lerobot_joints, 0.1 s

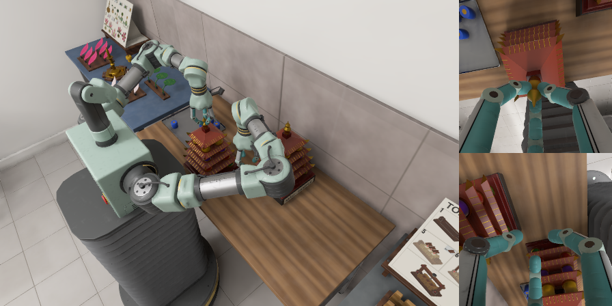R joints 107 45 -96 117 -112 109 81, 428 -199 248, 0 0 -100, -71 70 0, 41, tips 0 -29 146, 25 14 147, -25 14 147. L joints 106 22 -85 110 -111 116 -21, 412 48 295, 1 -1 -100, 31 -95 1, 11, tips 0 12 147, 13 -8 147, -12 -7 146. Torso joints 356. Base. Camera -65 -787 1118, 39 56 -73, 78 -63 -6
{"right_j1.pos": 107.4, "right_j2.pos": 44.6, "right_j3.pos": -96.4, "right_j4.pos": 117.3, "right_j5.pos": -111.7, "right_j6.pos": 109.3, "right_j7.pos": 81.4, "right_grip.pos": 29, "right_thumb_x.pos": 0.0, "right_thumb_y.pos": -28.6, "right_thumb_z.pos": 146.4, "right_index_x.pos": 24.8, "right_index_y.pos": 14.4, "right_index_z.pos": 146.8, "right_middle_x.pos": -25.2, "right_middle_y.pos": 14.0, "right_middle_z.pos": 146.6, "left_j1.pos": 106.4, "left_j2.pos": 22.1, "left_j3.pos": -85.2, "left_j4.pos": 110.5, "left_j5.pos": -111.1, "left_j6.pos": 115.8, "left_j7.pos": -20.6, "left_grip.pos": 8, "left_thumb_x.pos": 0.0, "left_thumb_y.pos": 12.1, "left_thumb_z.pos": 146.6, "left_index_x.pos": 12.7, "left_index_y.pos": -7.7, "left_index_z.pos": 146.6, "left_middle_x.pos": -12.0, "left_middle_y.pos": -7.0, "left_middle_z.pos": 146.2, "t1.pos": 356.4, "forward.pos": 0.0, "left.pos": 0.0, "turn_left.pos": 0.0}

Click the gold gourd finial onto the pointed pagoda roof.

{"right_j1.pos": 107.4, "right_j2.pos": 44.6, "right_j3.pos": -96.4, "right_j4.pos": 117.3, "right_j5.pos": -111.7, "right_j6.pos": 109.3, "right_j7.pos": 81.4, "right_grip.pos": 29, "right_thumb_x.pos": 0.0, "right_thumb_y.pos": -28.3, "right_thumb_z.pos": 146.4, "right_index_x.pos": 24.7, "right_index_y.pos": 14.4, "right_index_z.pos": 146.9, "right_middle_x.pos": -24.8, "right_middle_y.pos": 13.7, "right_middle_z.pos": 146.8, "left_j1.pos": 106.0, "left_j2.pos": 22.1, "left_j3.pos": -85.4, "left_j4.pos": 110.7, "left_j5.pos": -111.3, "left_j6.pos": 115.5, "left_j7.pos": -20.4, "left_grip.pos": 0, "left_thumb_x.pos": 0.0, "left_thumb_y.pos": 2.9, "left_thumb_z.pos": 142.3, "left_index_x.pos": 0.8, "left_index_y.pos": -0.5, "left_index_z.pos": 139.6, "left_middle_x.pos": -1.0, "left_middle_y.pos": -0.9, "left_middle_z.pos": 140.1, "t1.pos": 356.4, "forward.pos": 0.0, "left.pos": 0.1, "turn_left.pos": 0.0}
